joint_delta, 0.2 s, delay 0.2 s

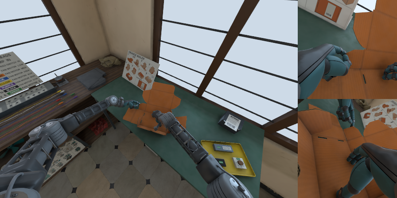R joints 58 -1 -78 58 47 -46 4, 594 148 17, 10 -6 -99, 57 82 1, 80, tips 14 -1 124, 21 95 125, 4 94 125, -12 95 121. L joints 36 55 -50 71 107 -40 20, 605 337 31, -4 -79 -62, -93 -19 31, 0, tips 33 -78 94, 29 -110 121, 5 -40 64, -10 -38 59. Torso joints 385. Base. Camera 230 35 726, 58 29 -76, 45 -89 0

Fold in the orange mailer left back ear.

R492505496501494506503498t502502501i500497500m500500500r500500500 L454604489682455559602500t500500501i500500500m500500500r500500500 B500500500
